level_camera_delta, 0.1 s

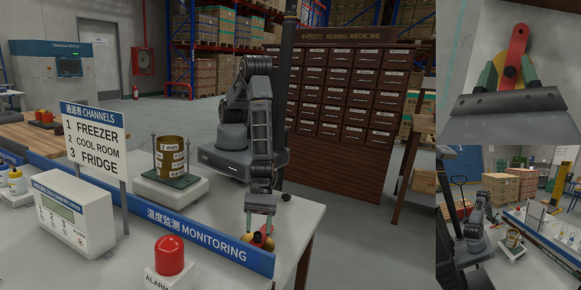R 135 484 691, -12 72 -68, -99 0 17, 46. Base. Camera 546, 1 31 95, 100 -3 0

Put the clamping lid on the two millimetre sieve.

R500516498500500500487 B500500500
